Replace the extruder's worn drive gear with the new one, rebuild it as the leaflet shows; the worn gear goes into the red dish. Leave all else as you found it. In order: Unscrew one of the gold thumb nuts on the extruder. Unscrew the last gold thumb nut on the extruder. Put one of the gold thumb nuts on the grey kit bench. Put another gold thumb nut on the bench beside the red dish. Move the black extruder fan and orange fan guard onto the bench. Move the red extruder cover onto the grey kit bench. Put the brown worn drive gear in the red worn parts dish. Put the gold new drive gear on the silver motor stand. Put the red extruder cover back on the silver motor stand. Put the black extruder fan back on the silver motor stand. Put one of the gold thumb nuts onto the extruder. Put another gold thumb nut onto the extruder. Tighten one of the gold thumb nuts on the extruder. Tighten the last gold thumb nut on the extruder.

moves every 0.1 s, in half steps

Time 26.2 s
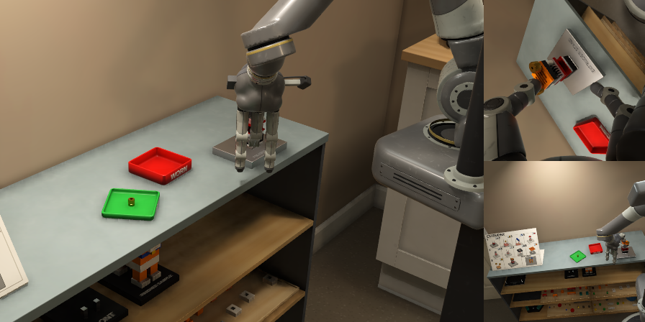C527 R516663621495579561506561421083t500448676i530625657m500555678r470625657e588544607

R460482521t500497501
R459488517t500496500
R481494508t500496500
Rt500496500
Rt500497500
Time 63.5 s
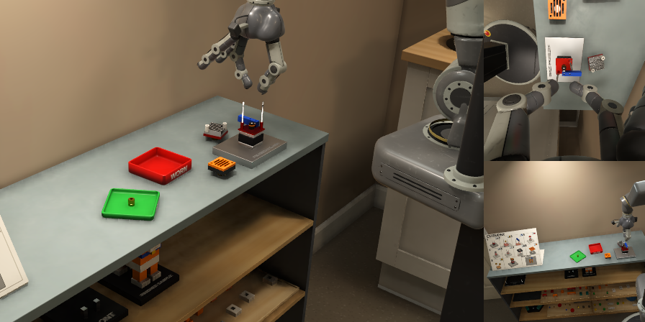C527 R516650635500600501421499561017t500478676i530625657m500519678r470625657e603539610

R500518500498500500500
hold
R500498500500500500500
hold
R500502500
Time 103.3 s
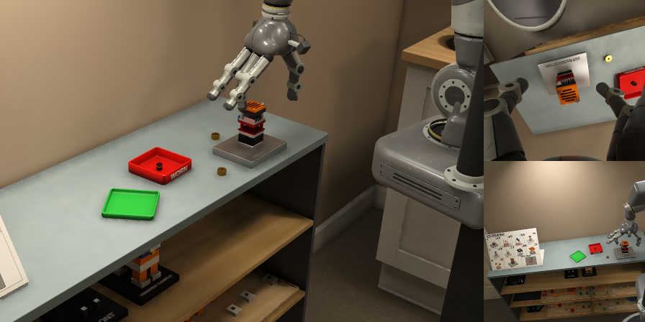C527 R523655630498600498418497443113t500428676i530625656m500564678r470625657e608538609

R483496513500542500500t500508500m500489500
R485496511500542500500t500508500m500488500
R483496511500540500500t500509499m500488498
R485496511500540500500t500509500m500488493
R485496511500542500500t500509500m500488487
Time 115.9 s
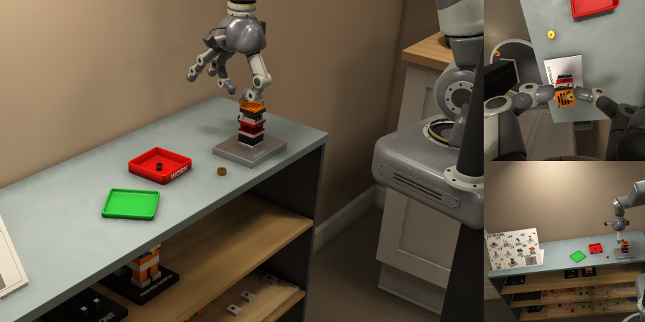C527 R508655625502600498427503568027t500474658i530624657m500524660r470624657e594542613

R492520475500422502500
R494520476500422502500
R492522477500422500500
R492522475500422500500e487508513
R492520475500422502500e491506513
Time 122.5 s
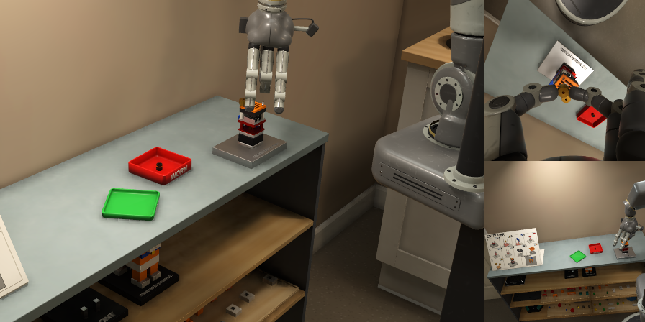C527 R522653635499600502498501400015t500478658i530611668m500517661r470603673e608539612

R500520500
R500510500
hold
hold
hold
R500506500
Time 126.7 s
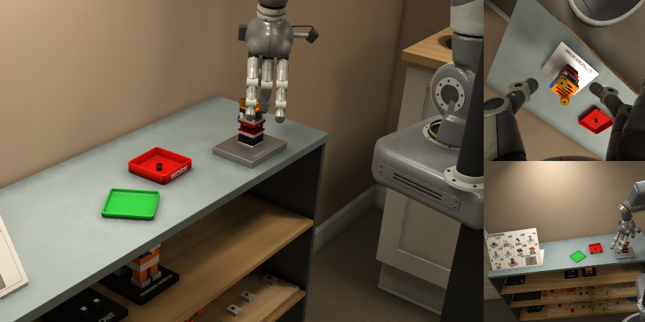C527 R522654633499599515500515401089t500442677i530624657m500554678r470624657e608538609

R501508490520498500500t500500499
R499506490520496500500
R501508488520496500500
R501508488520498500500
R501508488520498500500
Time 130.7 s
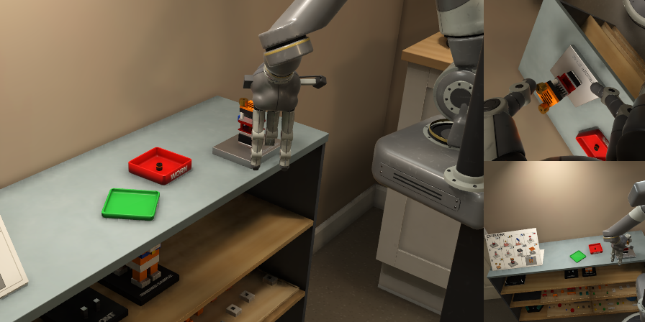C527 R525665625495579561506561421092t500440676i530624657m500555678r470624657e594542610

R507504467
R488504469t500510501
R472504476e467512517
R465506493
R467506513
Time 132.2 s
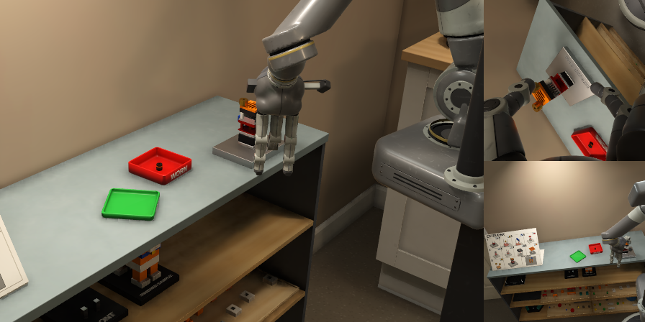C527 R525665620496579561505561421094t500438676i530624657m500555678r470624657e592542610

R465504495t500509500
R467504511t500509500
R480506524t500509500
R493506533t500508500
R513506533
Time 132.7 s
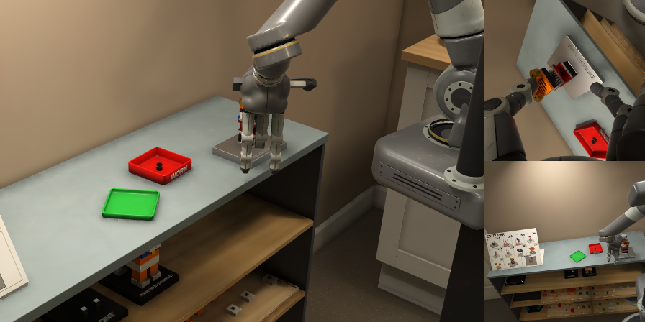C527 R519665622495579561506561421087t500444675i530624657m500555678r470624657e588544612

R528508528
R539508509
R537506491t500506501
R522504474
R507504467t500508501
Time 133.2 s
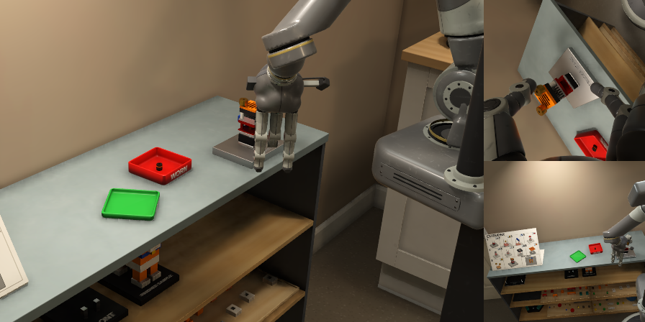C527 R526665623495579561505561421092t500440676i530624657m500555678r470624657e594542610

R488504469t500509501
R472504476
R465506495t500509500
R467506513
R478506530
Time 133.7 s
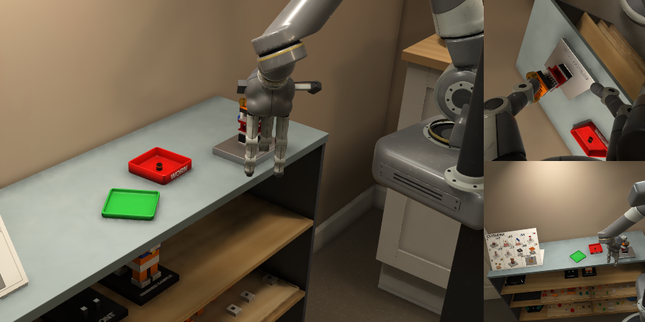C527 R520665619496579561505561421085t500447676i530624657m500555678r470624657e588544611

R491508539t500502500
R511508535t500500501
R528510530t500497501
R530510520t500497501
hold
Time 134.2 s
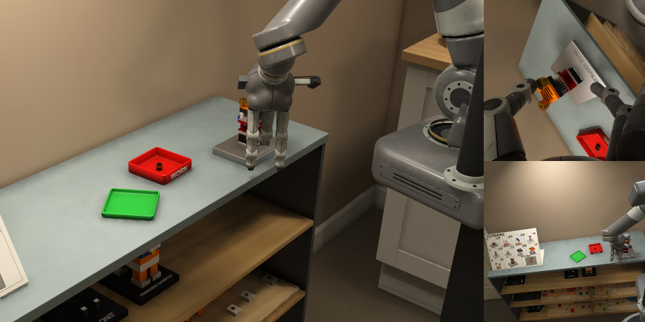C527 R522665626495579561506561421090t500442676i530624657m500555678r470624657e591543612

Rt500503500
Rt500504500
R506502500
R516504495t500505500
R527504486t500506500
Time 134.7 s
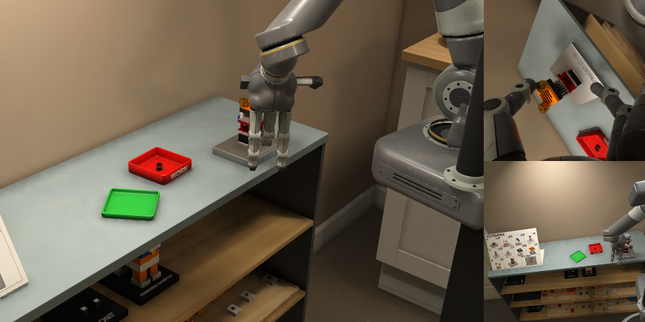C527 R523666626495579561506561421092t500439676i530624657m500555678r470624657e592542611

R522504474
R507502465t500508500
R487502467t500509500
R472504476t500510500
R465504495t500511500
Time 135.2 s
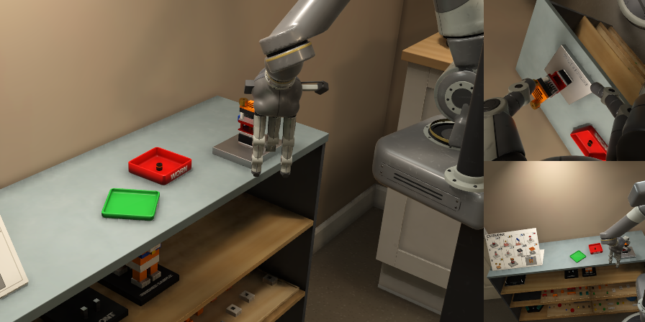C527 R524665619496579561504561421093t500439676i530624657m500555678r470624657e590543610

R467506511
R478506526
R493506537
R511508537t500501500
R527510532t500498501
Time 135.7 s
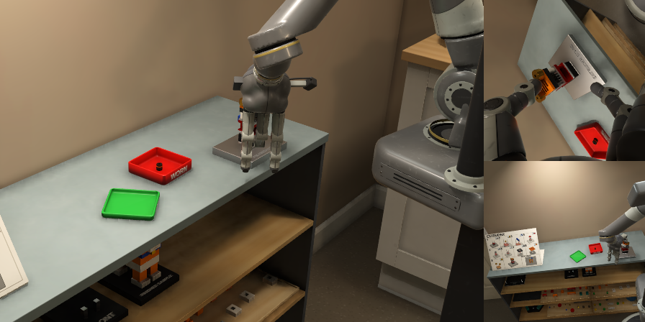C527 R519664623494579562506562422081t500451675i530624657m500555678r470624657e589543612

R540512519t500495501
R538512501t500497501
R523510480t500501501
R507506467t500503501
R490504469
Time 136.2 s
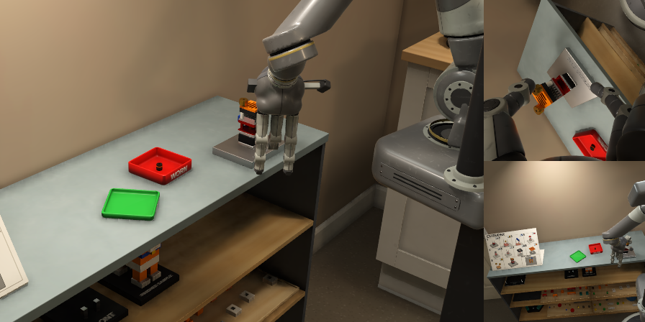C527 R526666622496579561505561421094t500438676i530624657m500555678r470624657e593542610

R474504478t500507501e469512516
R465504495t500508501
R467504511t500509501
R478506526
R493506535t500508500
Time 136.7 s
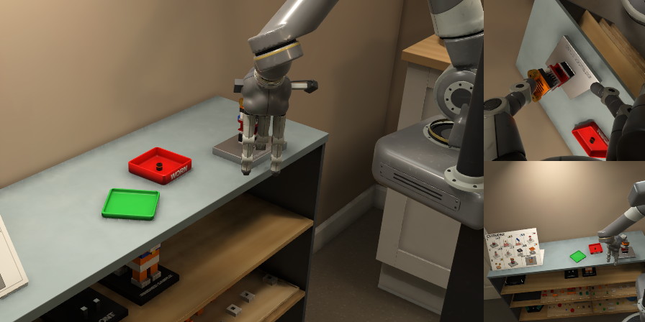C527 R519665621495579561505561421090t500442676i530624657m500555678r470624657e587544613

R515506533
R528506528
R525498516
R510490505
R482484499t500505500
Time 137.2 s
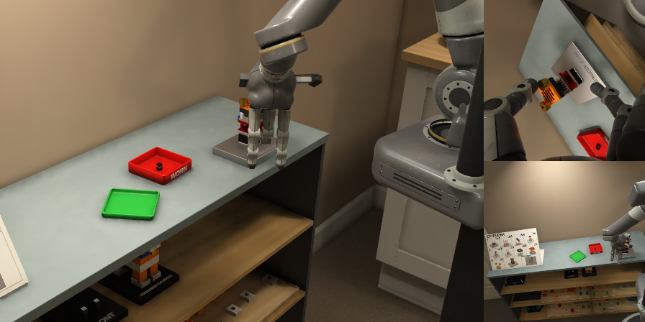C527 R522664626496580560506561421087t500444676i530624657m500555678r470624657e593542612

R459482495
R451492494t500498500
R455504493t500496500
R474512496
R494516496t500497500
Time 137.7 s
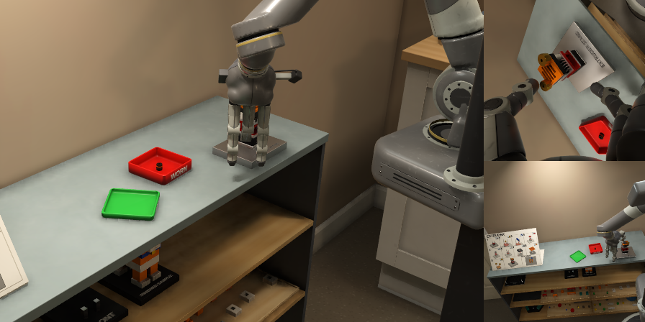C527 R511663625496580560505560420088t500444676i530624657m500555678r470624657e584546615

R513512493
R525510486
R522508476
R509504467
R490504469t500506500
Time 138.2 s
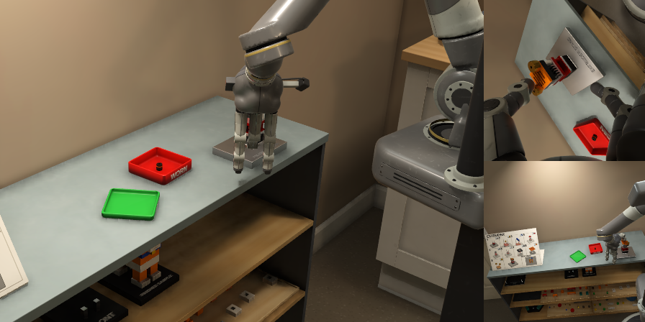C527 R515665620496580560505561421095t500437676i530624657m500555678r470624657e584546613

R474504476t500507500
R467504495t500508500
R467504511t500509500
R480504524t500509500
R495506533
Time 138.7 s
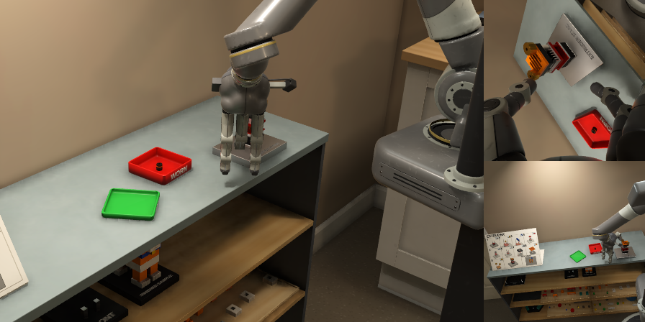C527 R508665619496579561505561421090t500442675i530624657m500555678r470624657e579548614

R513506533t500506501
R528508526
R537508509
R533506491
R522504474t500508500
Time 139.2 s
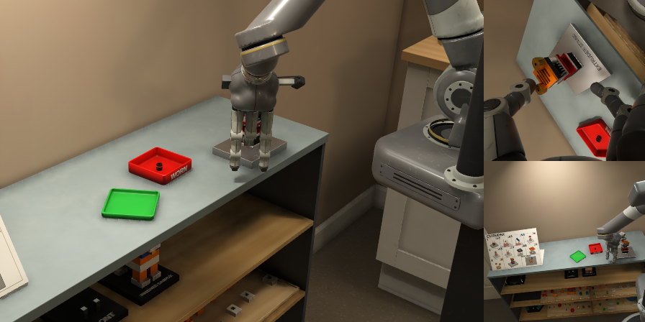C527 R514665623495579561506561421092t500440676i530624657m500555678r470624657e584546614

R507504465t500509500
R489504467t500510500
R474504476t500510500
R465504495t500510500
R467506513
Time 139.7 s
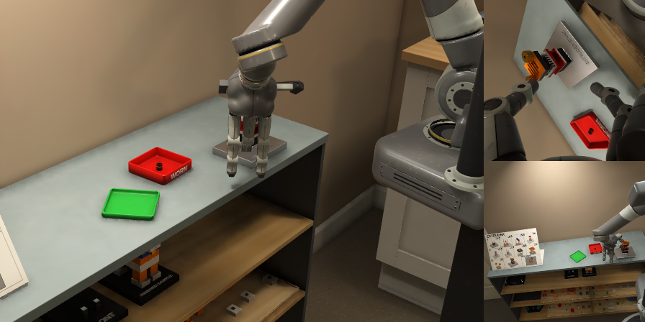C527 R511665617496579561505561421086t500446676i530624657m500555678r470624657e580547613

R478506530t500504501
R491508537t500502501e502502522
R498508528t500501501e503502518
Rt500498501
Rt500497501
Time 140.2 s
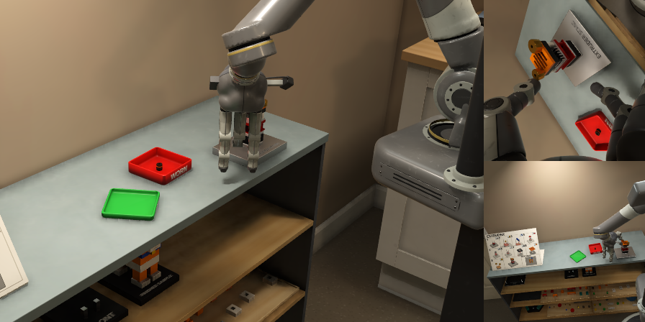C527 R507665622495579561506561421085t500447676i530624657m500555678r470624657e579548616

Rt500498501
Rt500498500
hold
Rt500499500
hold
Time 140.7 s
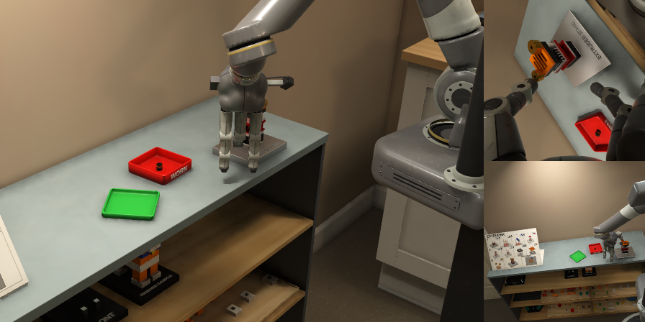C527 R507665622495579561506561421089t500443676i530624657m500555678r470624657e579548616

hold
hold
R519502511
R531502518
R539504507t500501499
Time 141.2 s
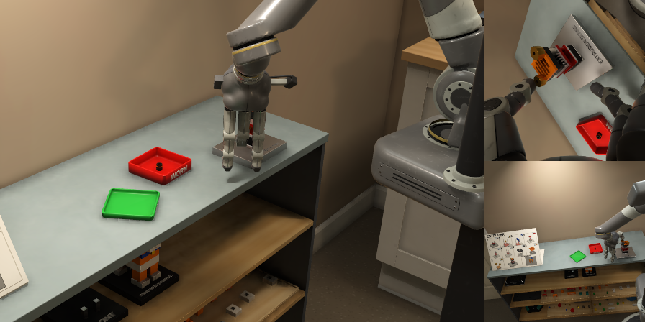C527 R510665624495580560506561421092t500440676i530624657m500555678r470624657e582547616

R535504489t500503499
R522502474t500505499
R507500465t500507500
R490502469t500508500
R474502476t500509500
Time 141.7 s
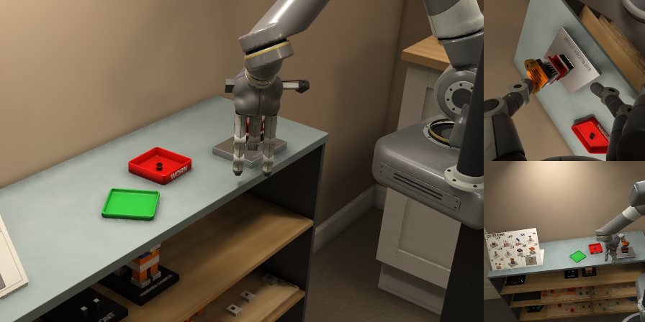C527 R515665618496580560505561421094t500438675i530624657m500555678r470624657e583546614

R465504495
R467504511t500509501
R480506524
R495506533t500508501
R515506535
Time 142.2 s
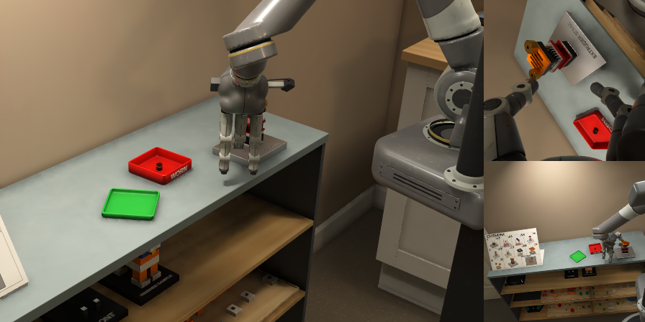C527 R508665621495579561506561421087t500445676i530624657m500555678r470624657e579548615

R530506528t500504501
R539508509t500503501
R537508491
R524506476
R507504465t500508500
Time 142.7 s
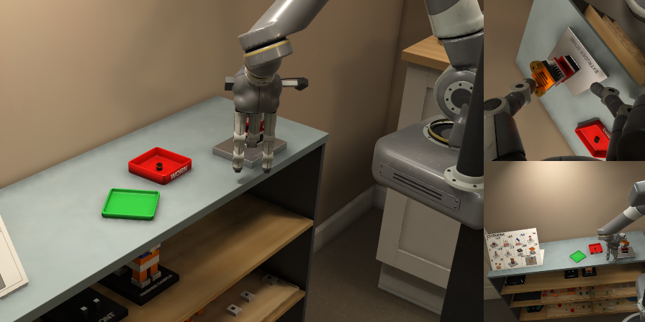C527 R515665622495579561505561421092t500440676i530624657m500555678r470624657e585546614

R487504467t500509500
R472504476
R465506495t500509500
R467506513
R480506528
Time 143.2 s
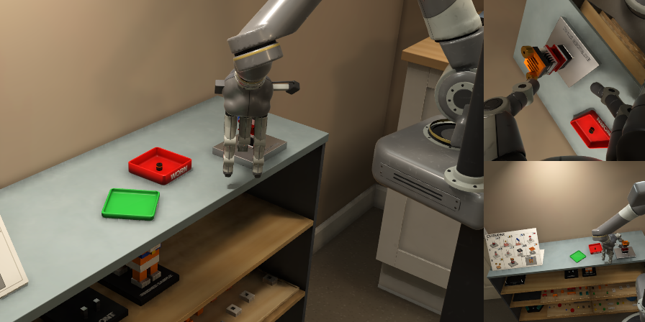C527 R509665617496579561505561421085t500447676i530624657m500555678r470624657e579548614

R493508539t500502500
R511508537t500501500
R528510530t500498500
R543510513t500497501
R540508493e522490502
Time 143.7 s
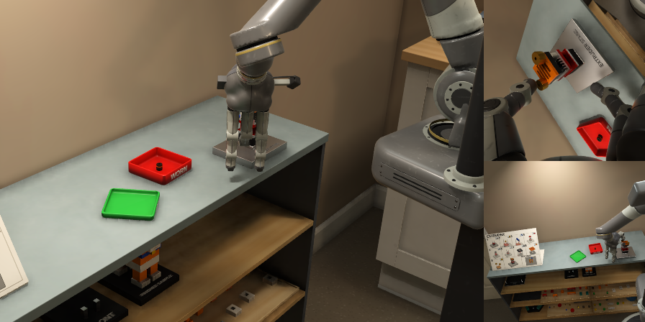C527 R512665624495579561506561421091t500441675i530624657m500555678r470624657e583546614

R524506476
R510504469
R492504469t500507500
R474504476t500509500
R465504495
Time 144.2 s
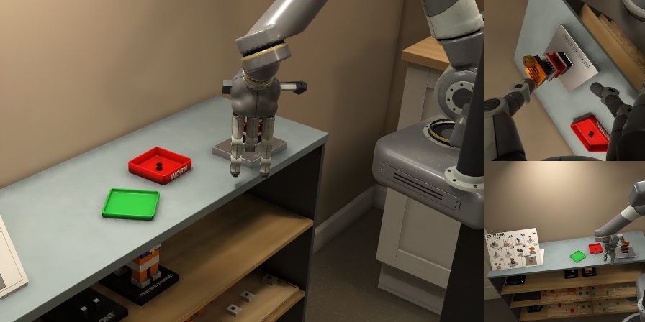C527 R513665617496579561505561421093t500439676i530624657m500555678r470624657e581547614

R467504511t500509500
R480506526t500508500
R495506535
R513506535t500503501
R528508530t500500501
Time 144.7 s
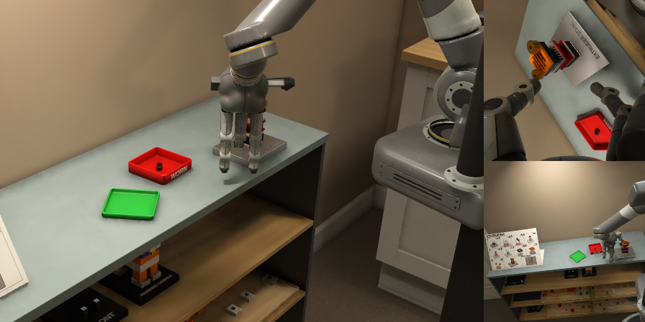C527 R508665622495579561506561421084t500448675i530624657m500555678r470624657e580548615

R541510515t500498501
R542510497t500501501
R524508478
R507506467
R490504469
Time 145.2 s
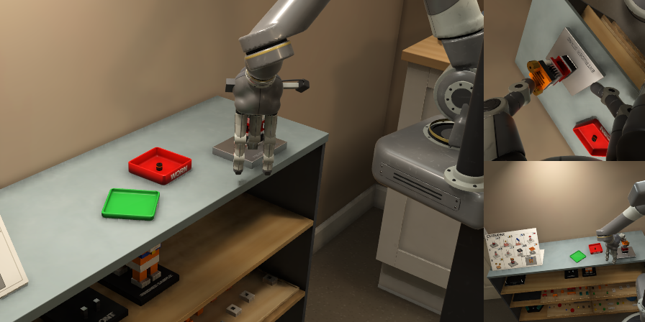C527 R515665620496579561505561421093t500438676i530624657m500555678r470624657e584546614

R474504476t500508500
R467504493t500509500
R469504510t500509500
R480506528t500508500
R493506537
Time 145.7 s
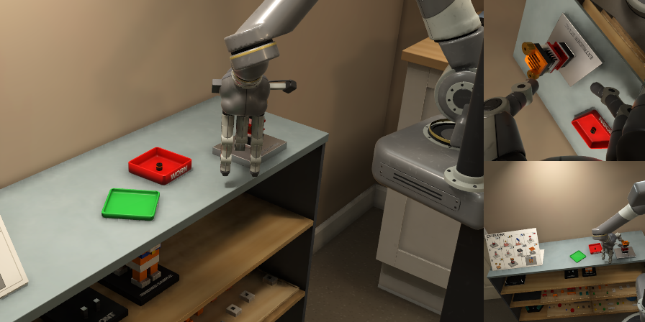C527 R508665619496579561505561421086t500446676i530624657m500555678r470624657e579548614

R513506535
R528506530t500500501
R528502524t500497501
R515494515t500499501
R496486500t500500501
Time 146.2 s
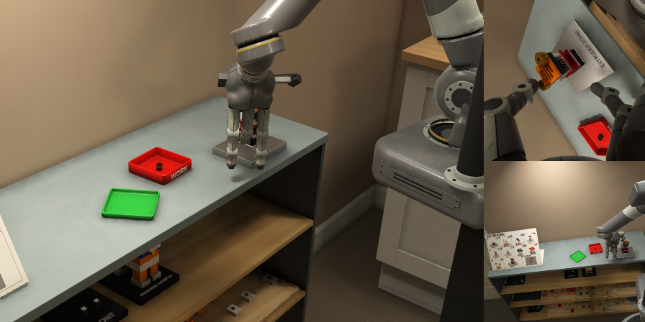C527 R511664625495579561506561421087t500445676i530624657m500555678r470624657e584546615

R488484495t500498501
R492490497t500498500
R496496500t500498499
hold
hold
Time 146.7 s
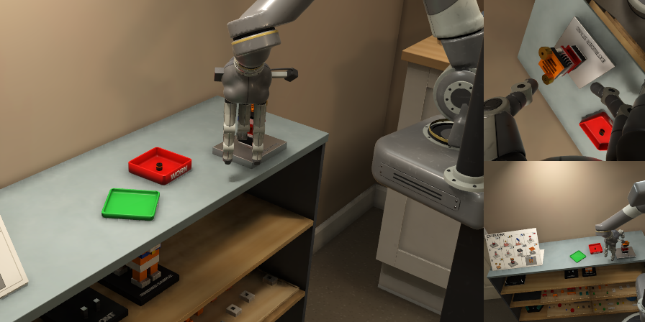C527 R509662624496580560505560420089t500443676i530624657m500555678r470624657e584546615

R500482500t500499500
R504462502498500500500
R517446507486502499500
R529442516474502498500
R540448521466500497500
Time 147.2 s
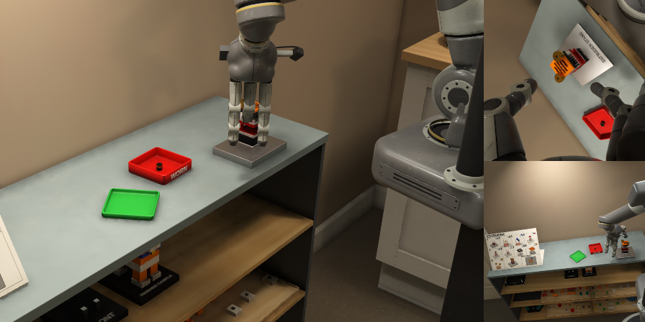C527 R513651625497586551505551414090t500442676i530624657m500556678r470624657e597541611

R546456522460500497500
R546460524456500497500
R546460526454500496500
R540464525458500497500
R534470519464502499500
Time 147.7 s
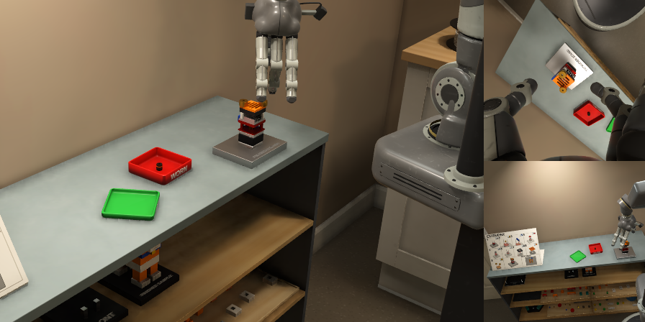C527 R525640631499599514507514401090t500442676i530624657m500556678r470624657e616537600

R525480512474502498500
R517488509484500497500
R508494505492500499500
R502498502
hold
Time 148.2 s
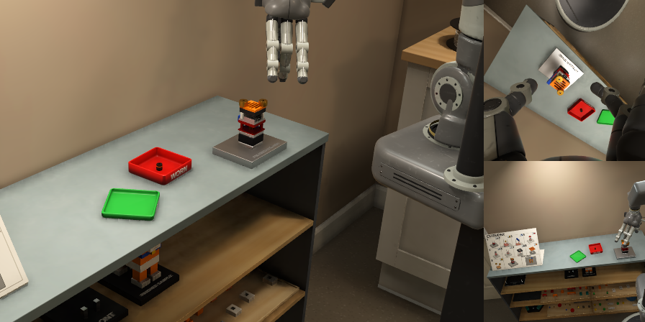C527 R529636633499600500507500400090t500442676i530624657m500556678r470624657e618537599

hold
hold
hold
hold
hold
